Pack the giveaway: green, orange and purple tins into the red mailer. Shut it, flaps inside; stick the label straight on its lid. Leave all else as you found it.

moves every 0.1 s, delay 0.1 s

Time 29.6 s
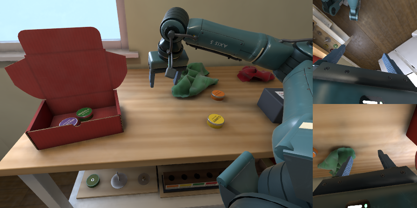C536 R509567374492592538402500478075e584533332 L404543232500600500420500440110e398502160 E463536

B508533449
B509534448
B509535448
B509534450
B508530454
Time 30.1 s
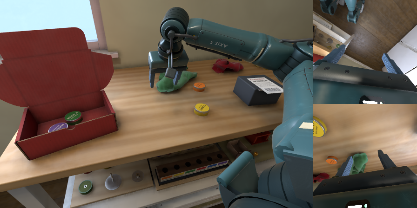C536 R509567374492592538402500478075e584533334 L404543232500600499420500440110e401502158 E463536

B507526458
B505522465
B504518474
B502512483
B501505492
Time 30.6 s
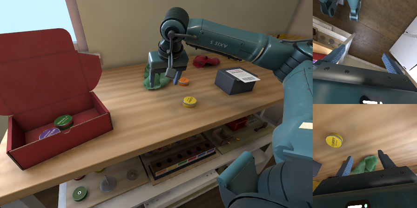C536 R509567374492592538402500478075e584533334 L404543232500600500420500440110e401502159 E463536

hold
hold
hold
hold
R505501507
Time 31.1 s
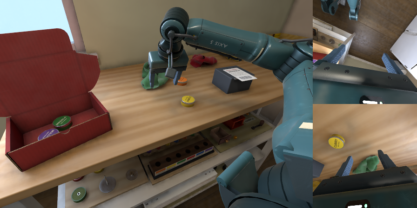C536 R509567374492592538402500478075e584533334 L404543232500600500420500440110e401502159 E463536

R511501515
R521502527499500500500
R528503536498500500500
R533504542
R533503544499500500500
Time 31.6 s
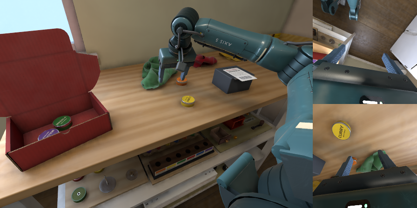C536 R519568387492593536402500478075e587535332 L404543232500600500420500440110e401502158 E463536

R532503543498500499500
R530503540
R523503531
R515502519
R506500509
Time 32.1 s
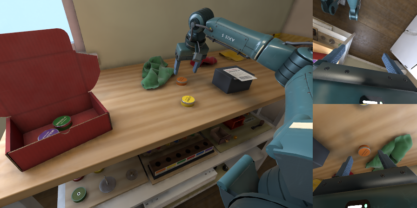C536 R535570407492594533402500478075e586536333 L404543232500600500420500440110e401502158 E463536

R501499503500501500500
hold
R500500500
hold
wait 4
R498506504
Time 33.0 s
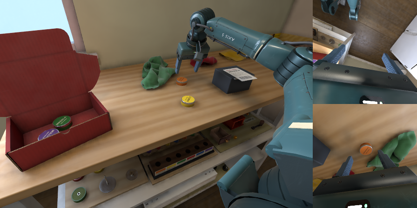C536 R535569408492594534402500479075e586536333 L404543232500600500420500440110e401502158 E463536

R497512508
R496521513e492501505
R495527515e490501506
R495528514
R497525510500499500460
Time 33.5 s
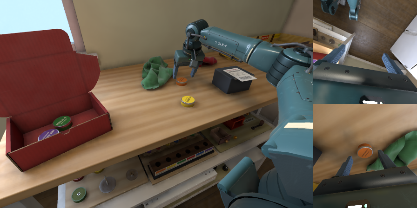C536 R533581414493594533402500479075e581537336 L404543232500600500420500440110e401502158 E463536

R499517506500500500460
R499510503500500500460
R500505502
hold
hold
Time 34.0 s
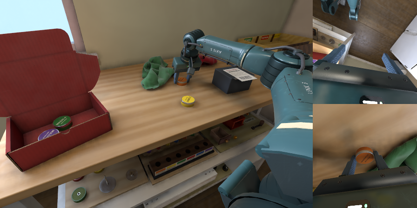C536 R533586416493594533402500478050e580539337 L404543232500600500420500440110e401502158 E463536

R500500500
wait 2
R500492500
R499482499
R492470492500499500500
R484465484500498500500
R474472473500496500500
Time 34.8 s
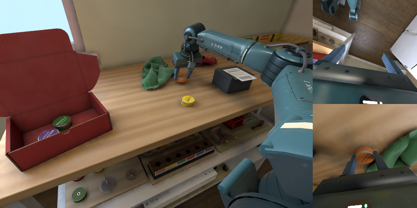C536 R532579415492594533403500478050e580537337 L404543232500600500420500440110e401502158 E463536

R466483465500494500500
R463489461500494500500
R462490461500494500500
R461491461499494500500e492493503
R461492461499494500500e489491504
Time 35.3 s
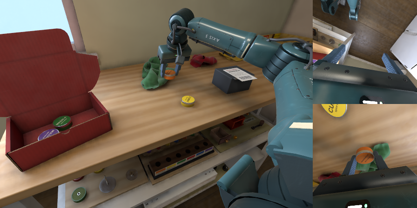C536 R512568395489594533405500467050e578533337 L404543232500600500420500440110e401502158 E463536

R461493462499494500500
R460494461500494500500
R460494462500494500500
R460495464500494500500
R458496464499494500500
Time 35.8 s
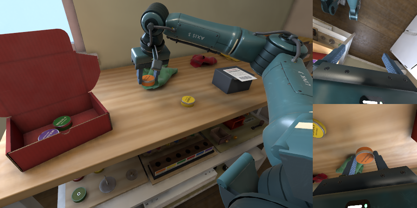C536 R490564374486594531410501457050e568529340 L404543232500600500420500440110e401502158 E463536

R458497464499494500500e470488505
R457497465500494501500
R457498466500494501500
R457499466500494500500
R457499465500494500500
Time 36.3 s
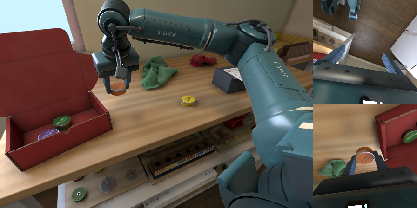C536 R467563355482594529415500447050e548524343 L404543232500600500420500440110e401502158 E463536

R458499467500494500500
R461499470499494501500
R469499476499496501500
R481499485500498500500
R491500492
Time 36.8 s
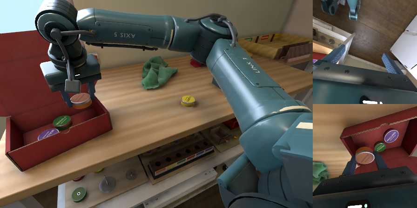C536 R448562340480594527420500440050e532522341 L404543232500600500420500440110e401502159 E463536

R498500498500499501500
hold
hold
R499506500
R499513501
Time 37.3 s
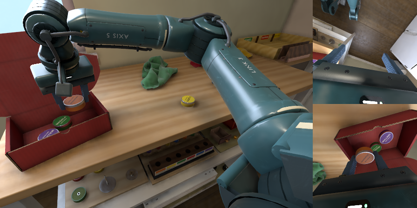C536 R446562338479594527421499439050e530522341 L404543232500600500420500440110e401502158 E463536

R498524502500499499500
R497532503
R496535503
R497533503e498512502
R498526502
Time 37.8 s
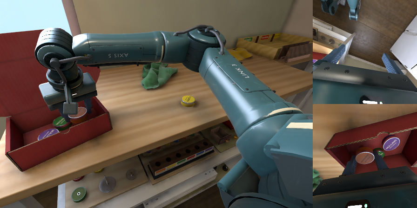C536 R445578340480594527421500438050e529529342 L404543232500600500420500440110e401502158 E463536

R498518502500500501500
R499512501
R500506501500500500511
hold
hold
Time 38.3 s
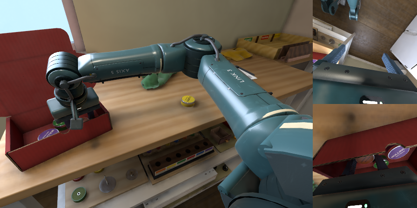C536 R444585340479594527421500438057e528532342 L404543232500600500420500440110e401502159 E463536

hold
hold
hold
R500496500 L493505501502500501460
R501489499 L484512503504500503460
R501478497 L472521505508500506460
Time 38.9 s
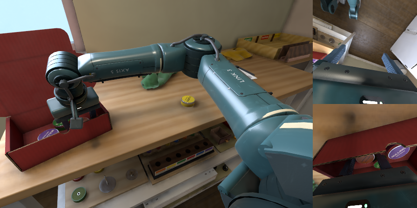C536 R444583340479594527421500438061e529531342 L401545233498600503420500440100e399505158 E463536

R502469496 L463528507511500509460
R503463496 L456532508512500510460
R504461496500501500469 L455533508512500510460
R506470499499503500500 L462528507511500508460
R508479503498505500500 L469524507509500507466
